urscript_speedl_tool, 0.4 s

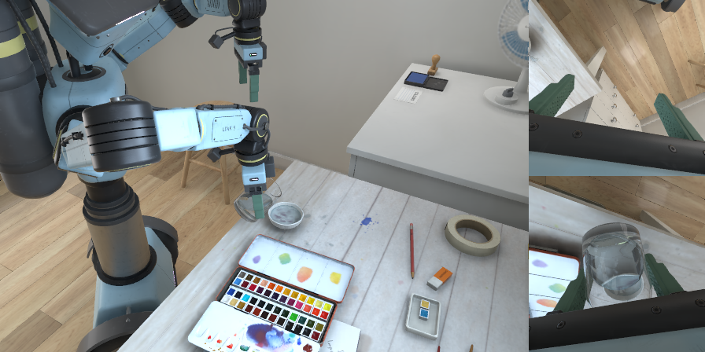R -8 597 730, 11 99 0, -4 0 100, 71. L -39 430 997, 0 100 0, -27 0 96, 110. Camera 664, 0 58 81, 100 -1 0

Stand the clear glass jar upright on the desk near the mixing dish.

speedl(in_tool([-0.029, 0.007, -0.035, 0.00, -0.69, -0.02]), a=5) # right
rq_move(120) # right
speedl(in_tool([0.000, 0.000, 0.000, 0.00, 0.00, 0.00]), a=5) # left
rq_move(0) # left
